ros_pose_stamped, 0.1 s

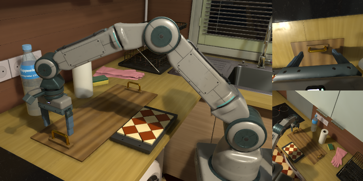R 664 -4 78, -1 0 -100, 92 -39 -1, 101. Base. Camera 320 667 559, 10 -90 -43, -99 -12 2
pose: {position: {x: 0.6639, y: -0.0040, z: 0.0784}, orientation: {x: -0.833, y: -0.554, z: 0.002, w: 0.003}}
gripper: {position: 0.1006}
base: {forward: 0.0000, left: 0.0000, turn_left: 0.000}

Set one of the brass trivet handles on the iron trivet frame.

pose: {position: {x: 0.6625, y: -0.0038, z: 0.0652}, orientation: {x: -0.833, y: -0.554, z: 0.002, w: -0.002}}
gripper: {position: 0.0926}
base: {forward: 0.0002, left: 0.0000, turn_left: 0.000}
